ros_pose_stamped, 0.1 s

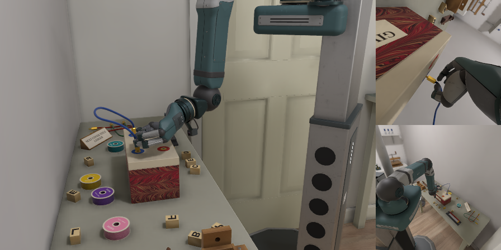R 257 612 944, 78 58 -24, -61 79 -4, 2, tips 16 35 106, 18 60 108, 6 44 68. Base. Camera -278 1175 1241, 52 -79 -32, -84 -55 -2
pose: {position: {x: 0.2572, y: 0.6116, z: 0.9445}, orientation: {x: -0.266, y: 0.743, z: 0.182, w: 0.587}}
gripper: {position: 0.0022}
thumb: {thumb_x: 0.0160, thumb_y: 0.0348, thumb_z: 0.1062}
index: {index_x: 0.0184, index_y: 0.0600, index_z: 0.1080}
middle: {middle_x: 0.0065, middle_y: 0.0441, middle_z: 0.0680}
base: {forward: 0.0000, left: 0.0000, turn_left: 0.000}

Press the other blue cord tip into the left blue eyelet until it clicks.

pose: {position: {x: 0.2571, y: 0.6114, z: 0.9440}, orientation: {x: -0.265, y: 0.743, z: 0.181, w: 0.588}}
gripper: {position: 0.0023}
thumb: {thumb_x: 0.0166, thumb_y: 0.0344, thumb_z: 0.1066}
middle: {middle_x: 0.0065, middle_y: 0.0442, middle_z: 0.0721}
